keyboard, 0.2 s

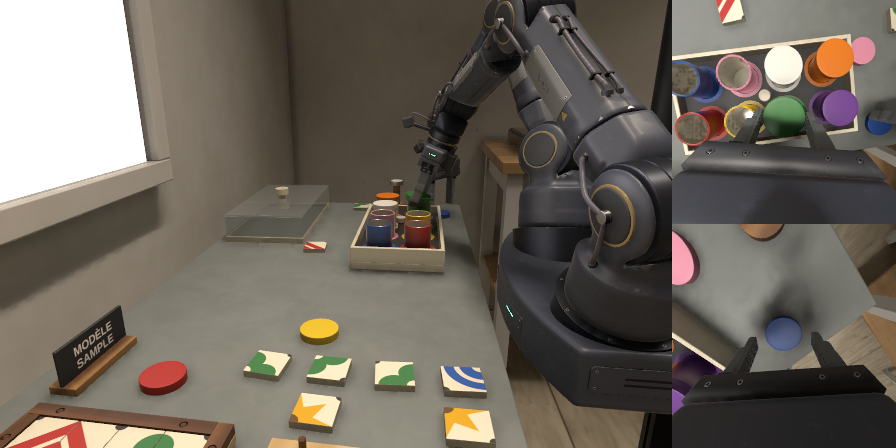R 286 325 1266, 0 100 0, 75 0 66, 77. L 189 248 1051, -33 93 14, 39 0 92, 59. Base. Camera 366, -1 29 96, 100 3 0

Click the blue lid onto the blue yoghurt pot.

L> d6 f4 w7 x5
